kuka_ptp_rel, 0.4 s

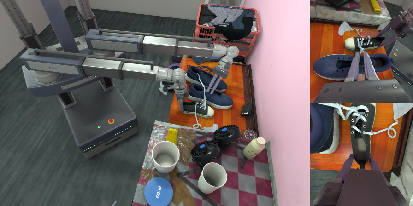R joints -49 177 156 -1 -78 5, 570 416 33, 15 15 -98, 69 -72 0, 48. L joints 49 174 172 43 -110 96, 600 575 101, 26 -68 -69, -73 -61 32, 12. Torso joints 356. Camera 1034 -57 912, -52 31 -80, 53 85 -1

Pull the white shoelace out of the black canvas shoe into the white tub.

R: GRIP(38.8)
L: PTP_REL {A1 -0.02, A2 0.1, A3 0.2, A4 0.05, A5 0.00, A6 0.03}
